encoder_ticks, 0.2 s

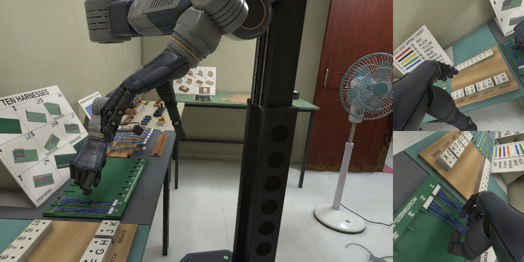R joints 6 48 -87 68 50 -40 -15, 447 134 31, 15 -3 -99, 20 98 0, 15, tips 17 25 107, 17 68 108, 6 44 69, -10 41 61, -22 40 55. L joints -5 85 91 131 -54 -113 -118, 302 382 273, 0 0 -100, -100 0 0, 96, tips 15 12 123, 21 -106 124, 4 -106 125, -13 -107 122, -28 -104 102. Torso joints 656. Base. Camera 308 833 411, -19 -94 -28, -98 19 4
2113,2598,1052,2826,2621,1598,1874,15,17,25,107,17,68,108,6,44,69,-10,41,61,-22,40,55,1989,3016,3078,3535,1436,764,704,96,15,12,123,21,-106,124,4,-106,125,-13,-107,122,-28,-104,102,656,0,0,2048

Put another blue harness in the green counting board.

2247,2568,997,2932,2587,1567,1887,16,17,26,107,17,68,108,6,44,73,-10,40,64,-21,39,58,1989,3015,3081,3536,1438,765,703,96,15,12,123,21,-106,124,4,-106,125,-13,-107,122,-28,-104,102,657,0,0,2048
